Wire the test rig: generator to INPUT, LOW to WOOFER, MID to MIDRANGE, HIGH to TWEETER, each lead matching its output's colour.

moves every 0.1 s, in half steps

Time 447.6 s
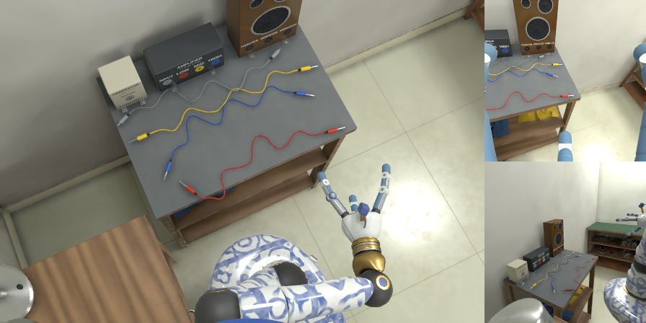C574 R563796329495529596594535495142t500418647i571541647m429541647e490756255

hold
Rt500506500i495497500m505497500
R500502500t500512500i490494500m510494500
R500504500t500511500i490494500m510494500
Rt500509499i491495499m509495499
Rt500506500i491495500m509495500
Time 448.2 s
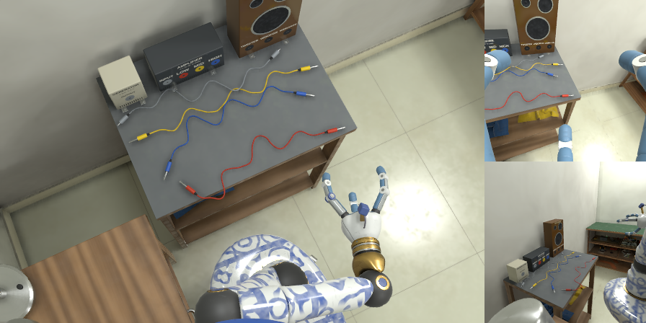C574 R563796329495528596594535495117t500433647i557533647m443533647e490756255

Rt500505500i490495500m510495500
Rt500506500i490494500m510494500
Rt500507500i490494500m510494500 B500497500
Rt500508500i490494500m510494500 B501489500
Rt500508500i490494500m510494500 B503478500
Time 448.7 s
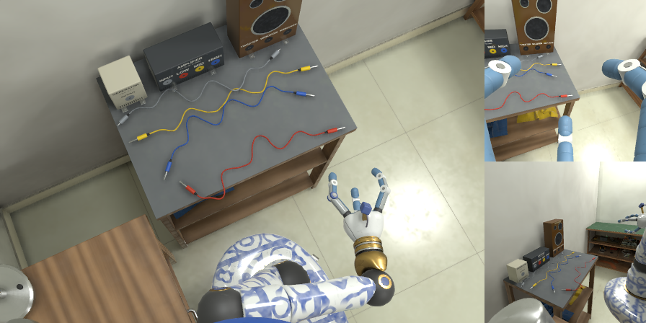C574 R566796330495528596594535495087t500443647i542524647m458524647e492756256

Rt500508500i490494500m510494500 B505466500
Rt500508500i490494500m510494500 B506457500
Rt500508500i489494500m511494500 B506451500
Rt500511500i489494500m511494500 B507448500
Rt500512500i489494500m511494500 B507447500
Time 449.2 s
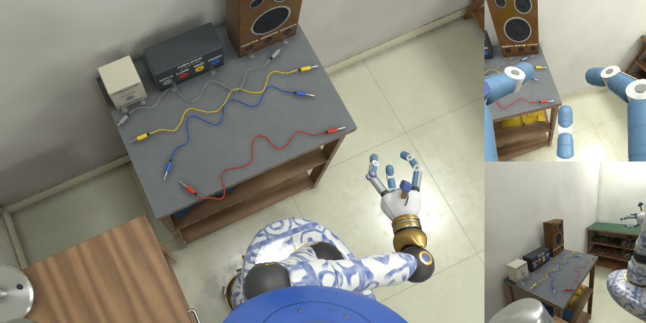C574 R589796342495528596594535495053t500458647i527516647m473516647e513756268

Rt500512500i490494500m510494500 B507449500
Rt500512500i495497500m505497500 B506454500
Rt500513500i497498500m503498500 B505462500
Rt500504500i497498499m503498499 B504472500
Rt500506497i489494495m511494495 B502483500
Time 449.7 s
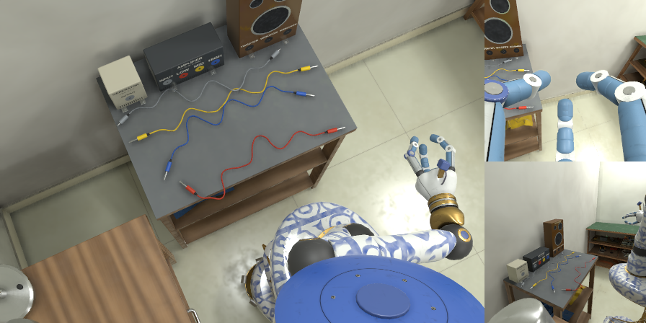C574 R608796353495529596594535495030t500473647i518510646m482510646e533756279

Rt500504500i499500500m501500500
Rt500506499i495497498m505497498
Rt500512496i488493494m512493494
Rt500501500i504502501m496502501
Rt500497502
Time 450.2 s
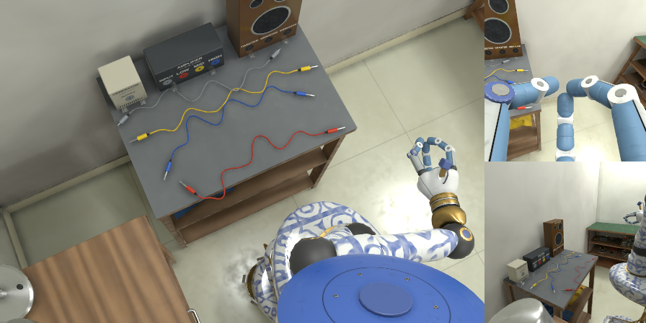C574 R608796353495529596594535495014t500482645i512507644m488507644e534756280

hold
hold
hold
hold
R491508505495496504500
R474526516483486512500
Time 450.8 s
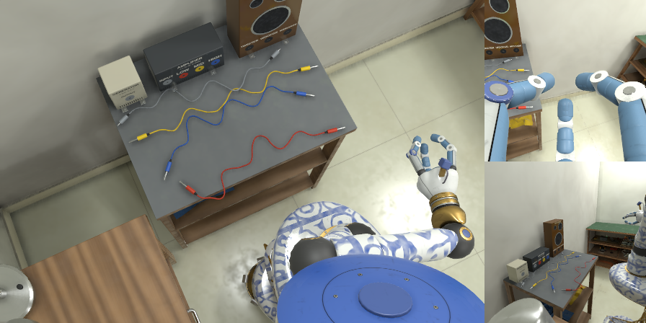C574 R607797353493530595593536495026t500479647i518511646m482511646e535756280

R450548526469474521500e532486495
R427568528453466529500e546482492
R409584518435460532500e556480497
R403592503420458524500e563478505
R416592490413462507500e562480508
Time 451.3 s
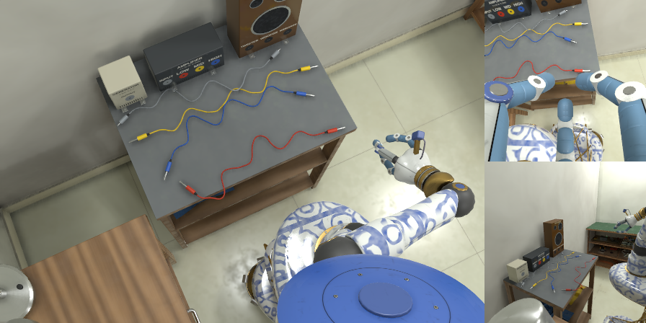C574 R588815357460561569583555500027t500479647i518511646m482511646e547751279

R438586488415470481500e556486508
R461572497426476458500e549488508
R473552514445478441500e545490512
R474532535470478432500e539490514
R463512558493478432500e531492516
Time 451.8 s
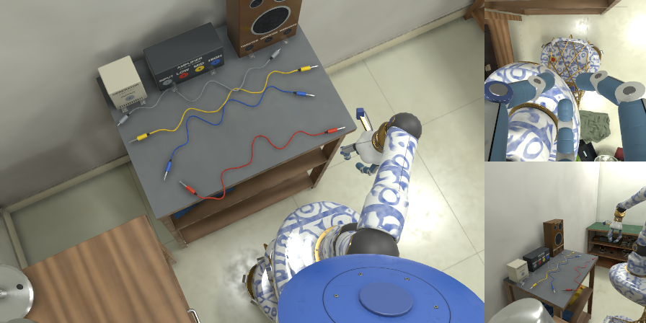C574 R575836356479598504597521492027t500479647i518511646m482511646e561748283

R442496576515476440500e526494518
R415484583529474451500e519496519
R395476575537474466500e512496517
R385474560540474481500e508498512
R389476541535476492500e505498507
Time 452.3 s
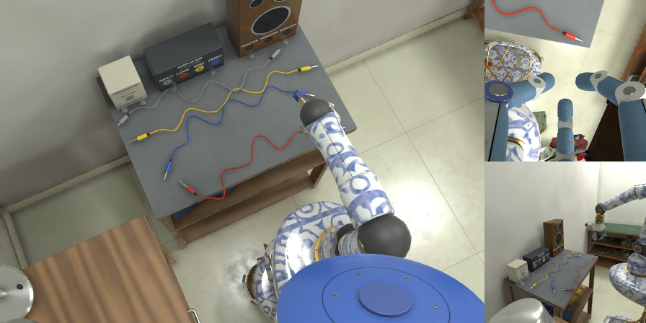C574 R552832378523593529595472515027t500479647i518511646m482511646e566746289

R409480524527480499500e502500506
R439486513518488502500
R474494505510494503500
R494498500503498501500
hold
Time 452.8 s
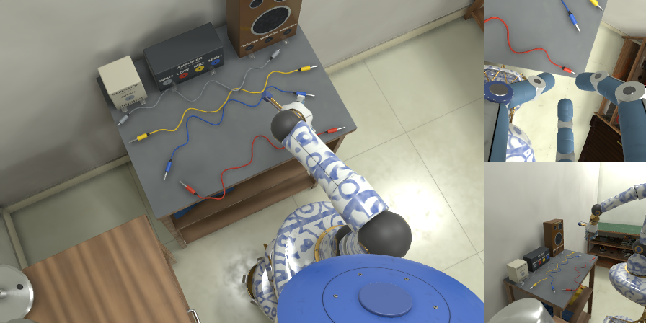C574 R537829382520588544593469520027t500479647i518511646m482511646e566746290

hold
hold
hold
hold
R494500508503496501500
R478500527506490504500
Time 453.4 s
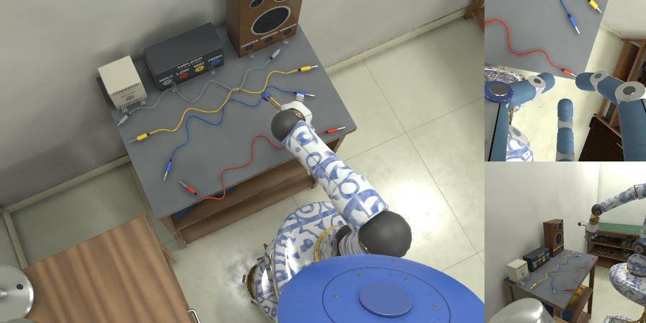C574 R536829383518587546593469522027t500479647i518511646m482511646e566746290

R455502552509480507500
R428504577512468511500
R399508593517458513500
R373516602521448516500e484510599
R348526599523440517500e465520606
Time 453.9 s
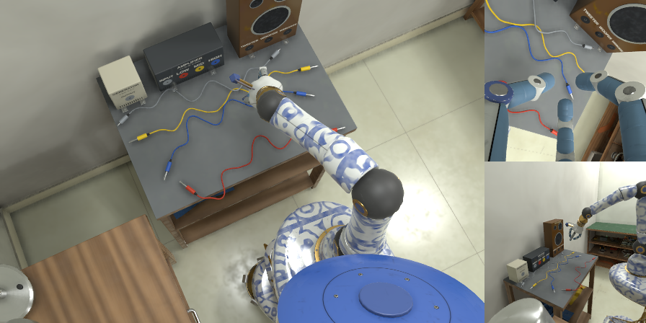C574 R513830404493582557585474547027t500479647i518511646m482511646e564747311

R326540585527434516500e447532608
R312554563526430514500e433546604
R307570530524426513500e420558592
R313582499522424513500e410566576
R329590467519426510500e406570559
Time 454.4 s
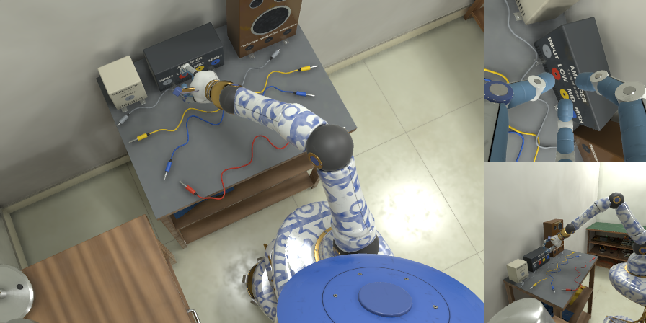C574 R457849416443565550538467586027t500479647i518511646m482511646e545761338

R350594443515430507500e406570540
R377590429511436507500e415568524
R409578428508446504500e431560514
R438560439505460502500e450546507
R464538460503474501500e467530503
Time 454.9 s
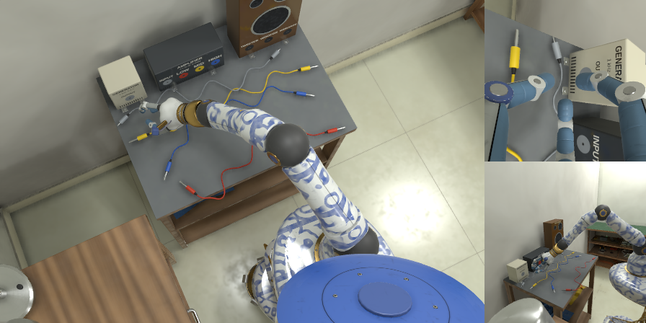C574 R430869398423561522495460592027t500479647i518511646m482511646e525777345

R484518480e485514501
hold
hold
hold
hold
R487502505500494500500t500496500i504502500m496502500
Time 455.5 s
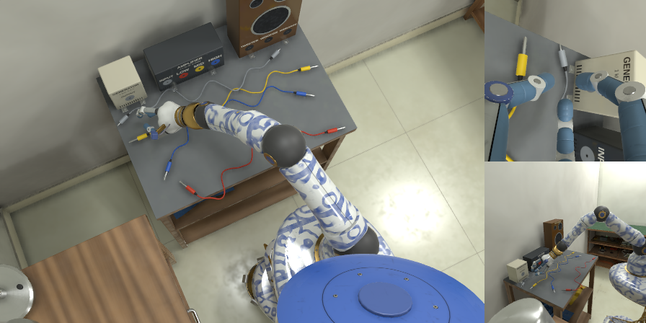C574 R429871397423560520493460591027t500479647i518511646m482511646e523779345

R470506511500488500500t500490500i508505500m492505500
R455514518501484502500
R448524521501480502500t500495500
R449534518500480500500
R457540515500480500500
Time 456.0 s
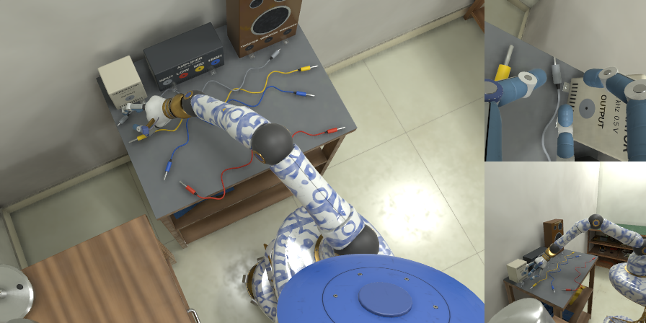C574 R417876401421560508478460589045t500469647i526515646m474515646e516793350

R471536508501484502500
R482528504501488502500
R492514503
R498504501500498500500
hold
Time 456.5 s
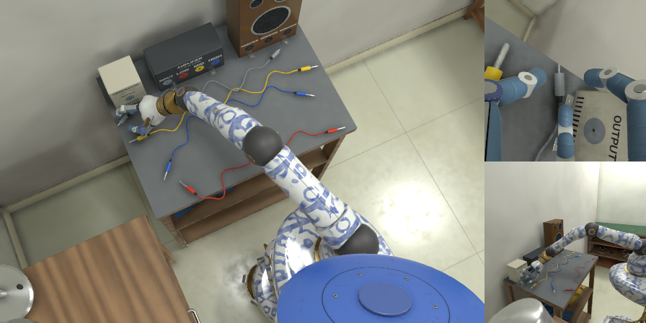C574 R412882402420560500470460586045t500469647i526516646m474516646e513804353

hold
R487506507500496500500t500503500i498499500m502499500
R474514511500492500500t500504499i496497499m504497499
R474522511500492500500t500512496i486492495m514492495
R482524509501492502500t500502500i498499500m502499500
